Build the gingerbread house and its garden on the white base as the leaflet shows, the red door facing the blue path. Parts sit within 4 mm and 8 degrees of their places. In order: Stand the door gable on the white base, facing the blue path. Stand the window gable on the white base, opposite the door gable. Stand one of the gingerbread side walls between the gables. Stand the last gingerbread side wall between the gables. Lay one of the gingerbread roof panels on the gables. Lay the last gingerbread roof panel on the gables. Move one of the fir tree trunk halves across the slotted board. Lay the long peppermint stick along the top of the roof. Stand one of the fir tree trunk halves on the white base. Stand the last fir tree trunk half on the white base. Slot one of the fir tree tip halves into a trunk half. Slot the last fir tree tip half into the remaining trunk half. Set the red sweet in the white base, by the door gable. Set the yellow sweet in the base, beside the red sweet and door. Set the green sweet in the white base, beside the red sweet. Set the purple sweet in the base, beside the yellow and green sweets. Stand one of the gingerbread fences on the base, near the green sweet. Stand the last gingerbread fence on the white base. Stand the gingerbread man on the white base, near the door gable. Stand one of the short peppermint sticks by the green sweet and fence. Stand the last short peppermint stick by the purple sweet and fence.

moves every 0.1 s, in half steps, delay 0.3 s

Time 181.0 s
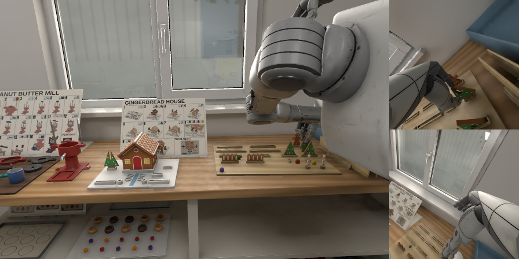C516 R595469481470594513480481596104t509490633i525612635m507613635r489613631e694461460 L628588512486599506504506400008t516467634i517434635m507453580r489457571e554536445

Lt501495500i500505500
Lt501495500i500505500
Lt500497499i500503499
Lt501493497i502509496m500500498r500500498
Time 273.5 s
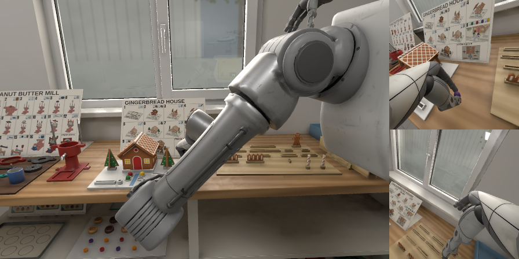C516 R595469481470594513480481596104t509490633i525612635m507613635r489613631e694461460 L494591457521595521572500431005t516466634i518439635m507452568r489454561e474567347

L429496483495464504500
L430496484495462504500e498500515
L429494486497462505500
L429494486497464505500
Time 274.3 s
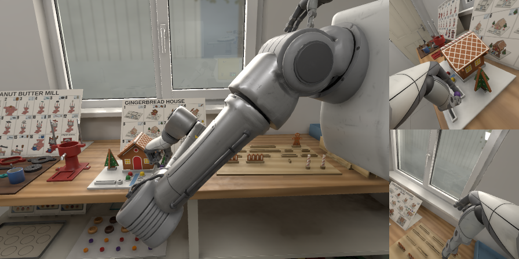C516 R595469481470594513480481596104t509490633i525612635m507613635r489613631e694461460 L462589451504597523597501478005t516466634i518439635m507452568r489454561e474568349

L455514494498476503500
L475520499498486503500
L492520502
L502514501
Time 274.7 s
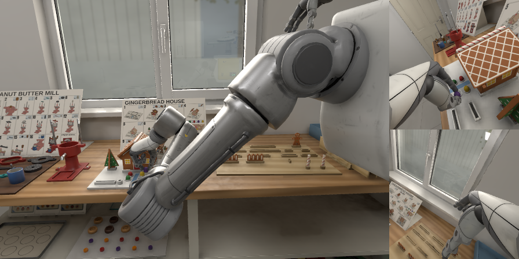C516 R595469481470594513480481596104t509490633i525612635m507613635r489613631e694461460 L447591449497598521600502502005t516466634i518439635m507452568r489454561e474568353

L503506499
hold
hold
hold
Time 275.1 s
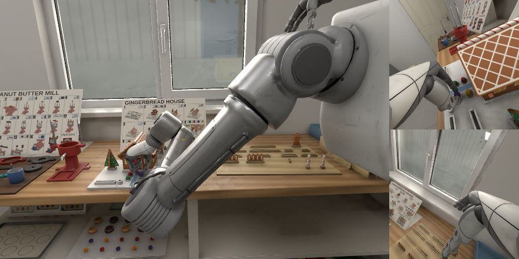C516 R595469481470594513480481596104t509490633i525612635m507613635r489613631e694461460 L444595449495598520600503508005t516466634i518439635m507452568r489454561e475568355

L499504497501500498500
L497508498
L497508498501500498500
L501506498
L503504502
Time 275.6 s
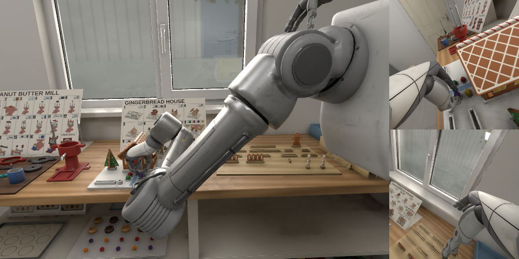C516 R595469481470594513480481596104t509490633i525612635m507613635r489613631e694461460 L443596449495598520600503508005t516466634i518439635m507452568r489454561e475569355

L503500502503500499500
L501500498512500500500
L502502492521500501500
L501500491521500501500t502487497i501510497
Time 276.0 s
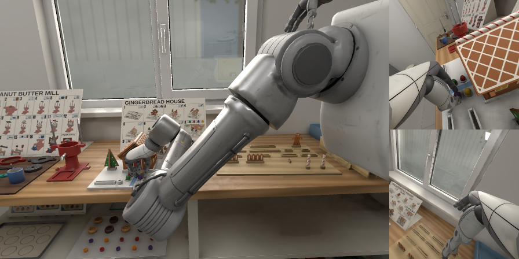C516 R595469481470594513480481596104t509490633i525612635m507613635r489613631e694461460 L443598449496598520600502508005t516466634i518439635m507452568r489454561e476569354

L502500492514500499500
L503500495509500501500
Le498498496
L501498498
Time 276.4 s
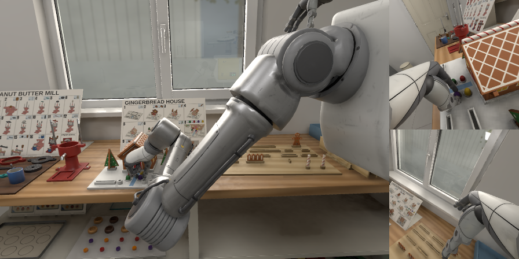C516 R595469481470594513480481596104t509490633i525612635m507613635r489613631e695461460 L443598448497595532600501508004t516466634i517438636m507452568r489454561e478571348

hold
hold
hold
hold
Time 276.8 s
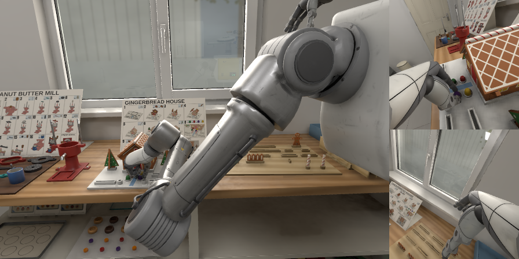C516 R595469481470594513480481596104t509490633i525612635m507613635r489613631e694461460 L443598448496594535600501508004t516465634i517437636m507452568r489454561e478571347

L501500498
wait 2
Lt501491497i502509497
L501502498t500497499i500503499
Lt500501500i500499500
hold
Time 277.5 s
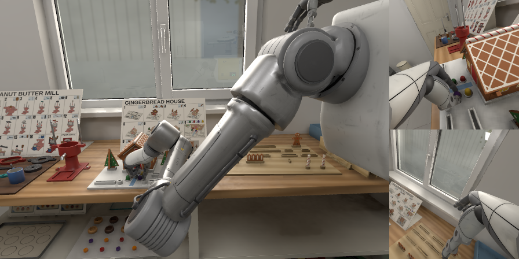C516 R595469481470594513480481596104t509490633i525612635m507613635r489613631e694461460 L443598448496594535600501508004t516465634i517438636m507452568r489454561e478571346

Lt500501500i500499500
Li500499500
L501496498t499503500i499497500
L502492497t499507500i499491499m500501503r500501503
L504480493500500500500t499509500i499491499m500500505r500501506
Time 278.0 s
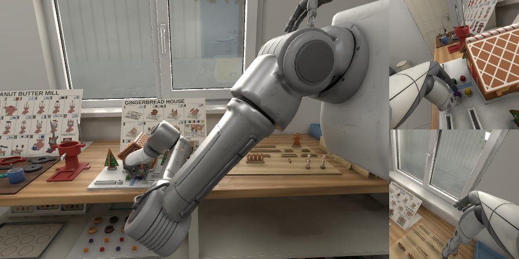C516 R595469481470594513480481596104t509490633i525612635m507613635r489613631e694461460 L443599448496594535600501508007t516467634i517436636m507452568r489454561e478571346

L504468489t499504500m500503506r500501506
L511452486499504502500t500499500i500498500m500501507r500501506
L522444487499510502500m500500505r500501505
L542450499496520502500t500497500i500501500m499499504r500501504e481482500
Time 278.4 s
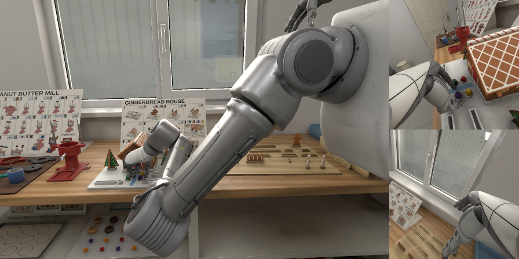C516 R595469481470594513480481596104t509490633i525612635m507613635r489613631e694461460 L443595447496594535600501508019t514475634i516427635m507453572r489455566e478571346

L559464514494530506500e480482507
L567476524493534508500m500500502e484486511
L571486528494536506500m500500502e488490516
L573490529494536506500e490492520
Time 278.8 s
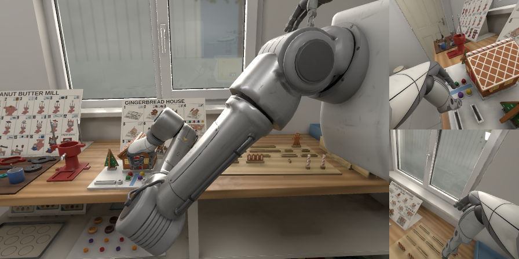C516 R595469481470594513480481596104t509490633i525612635m507613635r489613631e694461460 L449586447498594533600503498016t515472634i516427635m507453577r489456571e475568345

L571494528494536506500e491494523
L570494530494536506500m500499501e492494525
L570494530495536504500e493494528
L570494530495536504500e493492531
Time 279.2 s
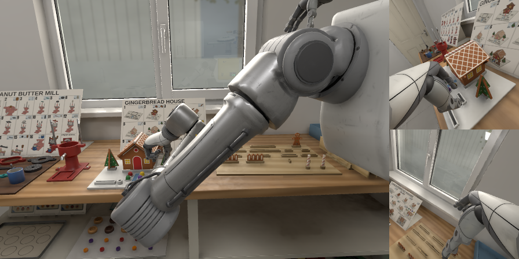C516 R595469481470594513480481596104t509490633i525612635m507613635r489613631e694461460 L466584454501596528595508468015t515471634i516427635m507454579r489456571e472565349

L570494530494536506500e493492535
L570494530494536506500e493492540
L572494531494538506500
L572494531495538504500
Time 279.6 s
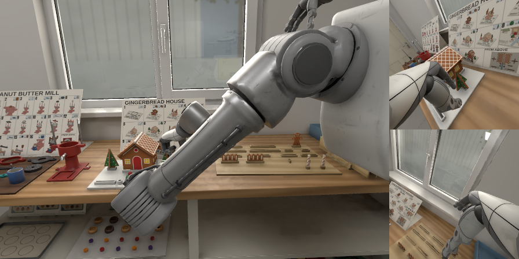C516 R595469481470594513480481596104t509490633i525612635m507613635r489613631e694461460 L479583459503597524584510447015t515471634i516427635m507453580r489456571e471564353

L573494529495536504500
L571494528494536506500
L570494530494536506500
L570494530495536504500e501488554
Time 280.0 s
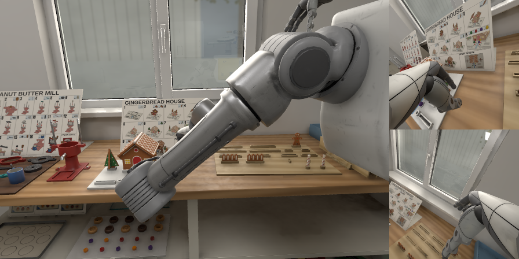C516 R595469481470594513480481596104t509490633i525612635m507613635r489613631e694461460 L494582466504598518567511426015t515471634i516427635m507453580r489456571e470563362

L570494530495536504500e504488556
L570492530494536506500e507488558
L573494529494536506500e511490560
L571498528495536504500e512490558
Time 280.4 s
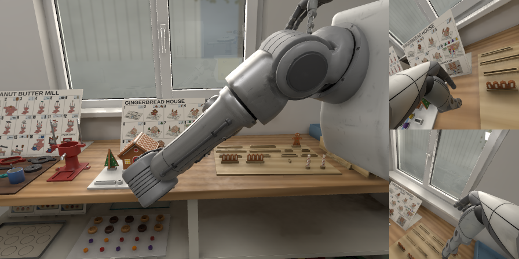C516 R595469481470594513480481596104t509490633i525612635m507613635r489613631e694461460 L509582473503599513544510411015t515471634i516427635m507453580r489456571e470562372

L567502528495534504500e514492555
L557508525497528505500e517494545
L546514520498522503500
L526520511497514501500
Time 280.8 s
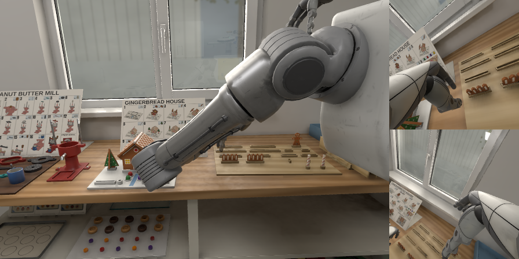C516 R595469481470594513480481596104t509490633i525612635m507613635r489613631e694461460 L524582479501600508519507402015t515471634i516427635m507453580r489456571e472560385

L510522503
L501516498501500498500
L499506497
hold
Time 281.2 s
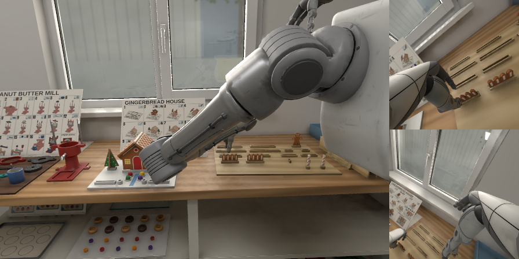C516 R595469481470594513480481596104t509490633i525612635m507613635r489613631e694461460 L532585483499600505505505400015t515471634i516427635m507453580r489456571e475559392

hold
L502518501t500498500i500501500
L501536503t501495500i500504500
L500536500t501495500
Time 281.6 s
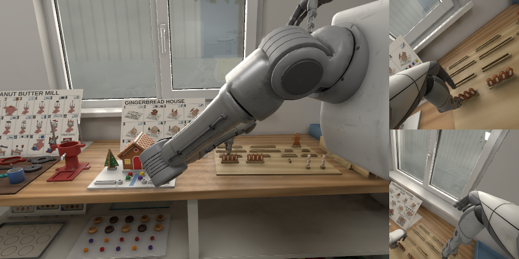C516 R595469481470594513480481596104t509490633i525612635m507613635r489613631e695461460 L532587483500600505505505400015t515471634i516427635m507453580r489456571e476560391

L501526498t501495500i500504500
L501512498t501496500i500504500
L501502498t501496500i500504500
Lt501496500i501505500
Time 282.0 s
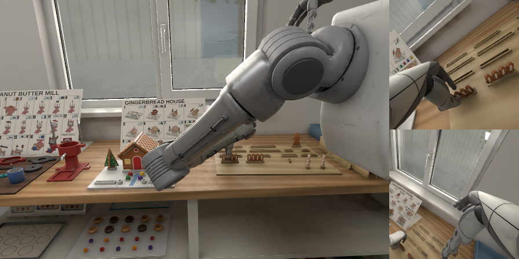C516 R595469481470594513480481596104t509490633i525612635m507613635r489613631e695461460 L532594484500600505505505400009t516467634i516430635m507453580r489456571e477562389

Lt501496500i501505500
Lt501496500i501505500
Lt501496500i500505500
Lt501496500i500505500
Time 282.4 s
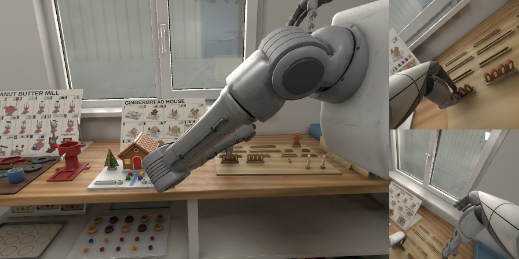C516 R595469481470594513480481596104t509490633i525612635m507613635r489613631e695461460 L532595484500600505505505400002t516462634i517435635m507453580r489456571e478563389

Lt500499500i500501500
Lt500493497i501507497m500500499r500500499
L501498498t501486495i502513495m500500496r500500497
L501488498t502483493i503516493
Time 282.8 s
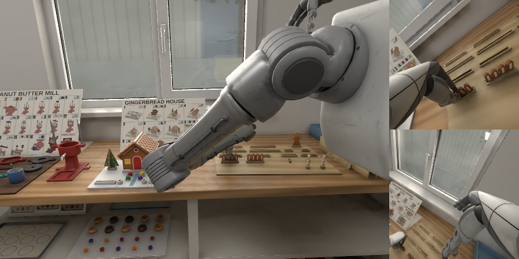C516 R595469481470594513480481596104t509490633i525612635m507613635r489613631e694461460 L532595484500600505505505400000t517459635i517439636m507453580r489456571e478563389

L499474497t501484494m500500497r500500497
L491462495t501483494i503516494m500500497r500500497
L479456492t501484494m500500497r500500497
L452452483t501484494m500500497r500500497
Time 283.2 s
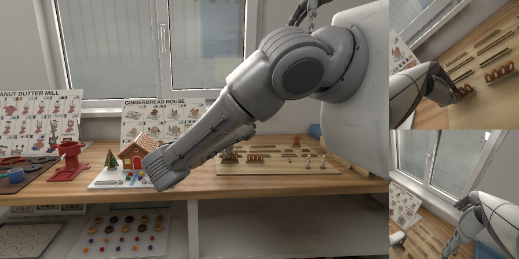C516 R595469481470594513480481596104t509490633i525612635m507613635r489613631e694461460 L532593484500600505505505400000t517458634i518440635m507453577r489456568e477563389

L426452472t501484494m500500497r500499497
L410460468t501484494m500500497r500499497e437446446
L404466466499500497500t501484494m500500497r500499497e437442437
L399472466499498497500t501484494m500500497e441440430
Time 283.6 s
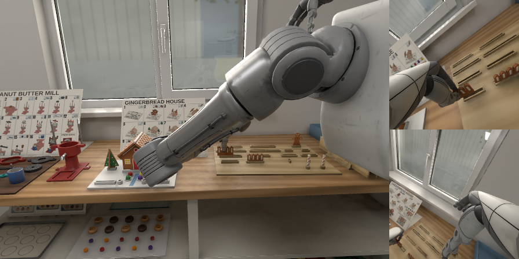C516 R595469482470594513480481596104t509490633i525612635m507613635r489613631e695461460 L524584482500600506505506400000t517458634i518440635m507453573r489456565e472558388

L400474464t501484494m500500497r500499498
L400474464t501484494m500499498
L401476467t501484494r500498499
L401476467t501484494m500499499
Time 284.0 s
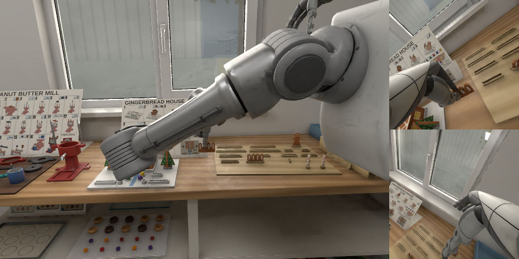C516 R595469481470594513480481596104t509490633i525612635m507613635r489613631e695461460 L503577474501600506506506400000t517458634i518440635m507452570r489455561e459546374

L400476464499498497500t501484494
L400474464t501484494
L400474464t501484494
L402474465t501484494i502516493
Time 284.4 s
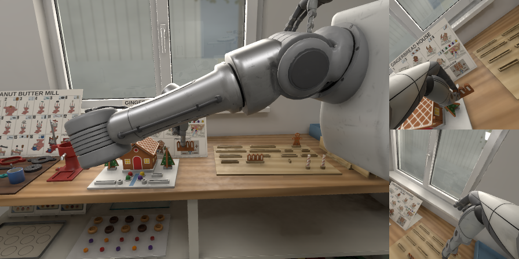C516 R595469481470594513480481596104t509490633i525612635m507613635r489613631e695461460 L482572467502600505506505400000t517458634i518440635m507451568r489453560e450531358

L402476465t501484494
L402476465500498500500t501484494
L402476465t501484494
L400474464t501484494
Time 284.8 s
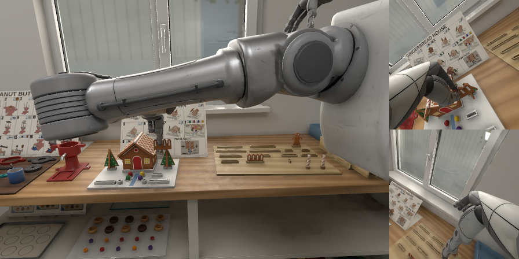C516 R595469481470594513480481596104t509490633i525612635m507613635r489613631e695461460 L460567460503600505506505400000t517458634i517440635m507451568r489453560e446514345

L400476464498500499500t501484494
L400484464t501484494
L402496465500498500500t501484494
L408522466500498500500t501484494
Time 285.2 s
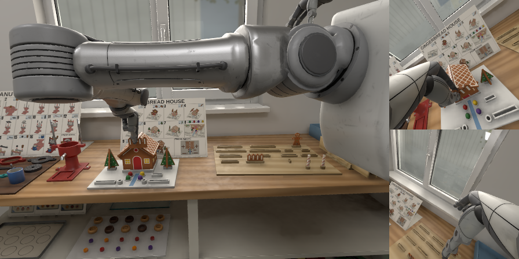C516 R595469481470594513480481596104t509490633i525612635m507613635r489613631e695461460 L435562451504600506507505400000t517458634i517440635m507451568r489453560e446495338

L419548468t501484494
L442572477t501484494
L464586486t501484494
L485582494t501484494
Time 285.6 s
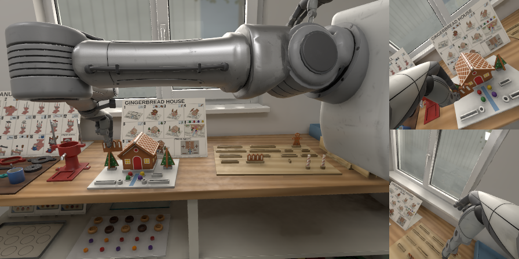C516 R595469481470594513480481596104t509490633i525612635m507613635r489613631e695461460 L417565445505600506508505400000t517458634i517440635m507451568r489453560e447497337

L498568496t501484494
L504548498t501484494
L504530498500500500500t501484494
L502514497t501484494
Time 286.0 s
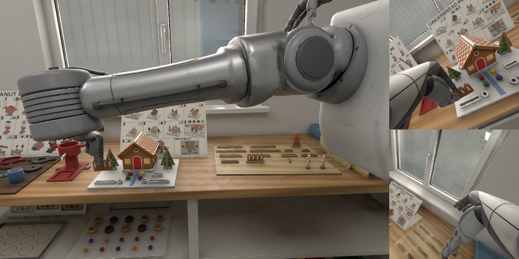C516 R594469481470594513480481596104t509490633i525612635m507613635r489613631e695461460 L410583443505600505508505400000t517458634i517440635m507451568r489453560e447512339

L504506498t501484494
Lt501484494
L503498499t501484494
Lt501484494
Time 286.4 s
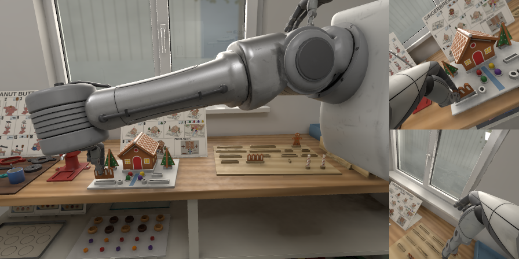C516 R595469481470594513480481596104t509490633i525612635m507613635r489613631e695461460 L410589443505600505508505400000t517458634i517440635m507451568r489453560e448517340

Lt501484494
Lt501484494
Lt501484494
Lt501484494
L504494498t501484494
Lt501484494
Lt500484494
Lt500484494
Lt500484494
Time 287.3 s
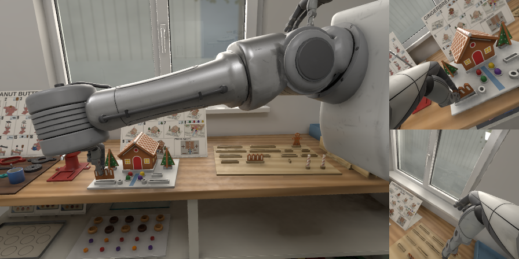C516 R595469481470594513480481596104t509490633i525612635m507613635r489613631e695461460 L410589443505600505508505400000t517458634i517440635m507451568r489453560e448518340

L502500497503500499500t500484494
L501502494505502499500t500484494
L502504492505504499500t500484494
L501502494504504500500t500484494
L502502497503502499500t500484494
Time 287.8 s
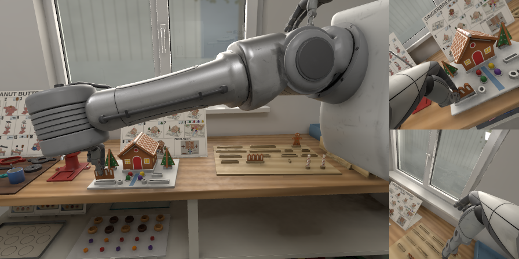C516 R595469481470594513480481596104t509490633i525612635m507613635r489613631e695461460 L410590443506600506507506400000t517458634i517440635m507451568r489453560e448518340

L504504498t500484494
L504504498t500484494
L501504498t500484494
L499502497t500484494
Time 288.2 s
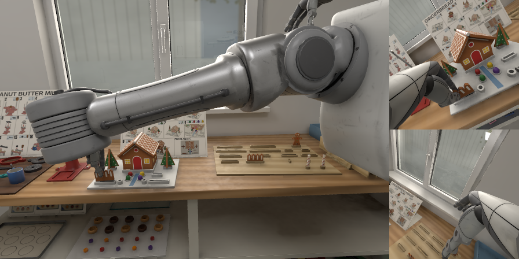C516 R595469481470594513480481596104t509490633i525612635m507613635r489613631e695461460 L410591442507599509505509401000t517458634i517440635m507451568r489453560e449520339

L497500498t500484494
L497500498501500503500t500484494
L501502498500500504500t500484494
L507504497500500507500t500484494
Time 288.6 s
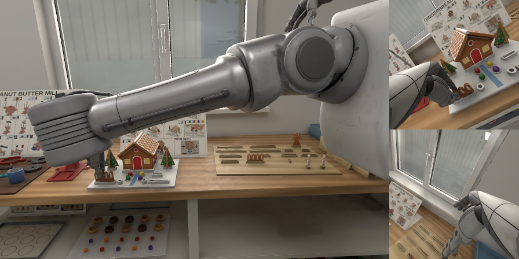C516 R595469481470594513480481596104t509490633i525612635m507613635r489613631e695461460 L409592442507599509505509401000t517458634i517440635m507451568r489453560e449521339

L510506499499500509500t500484494
L508506498500500507500t500484494
Lt500484494
Lt500484494
